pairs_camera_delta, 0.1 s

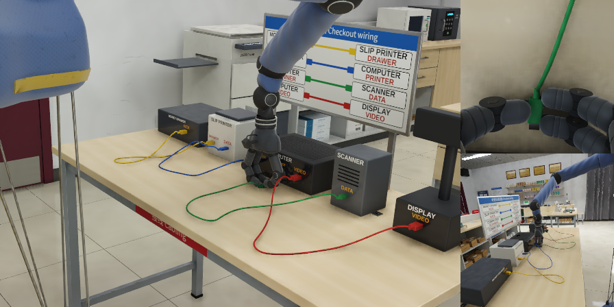R 98 94 1737, -2 96 28, -62 -23 75, 9, tips 0 -18 158, 15 14 160, -15 14 160. Base. Camera 1426, 4 -95 -31

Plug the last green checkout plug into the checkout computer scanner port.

position x=+0 y=+7 z=+2 rotation rx=+1.6 ry=-0.4 rz=+1.3 grip=-9 thumb thumb_x=+0 thumb_y=+8 thumb_z=-3 index index_x=+0 index_y=-6 index_z=-3 middle middle_x=+0 middle_y=-6 middle_z=-3 | base forward=+0 left=+0 turn_left=+0.0
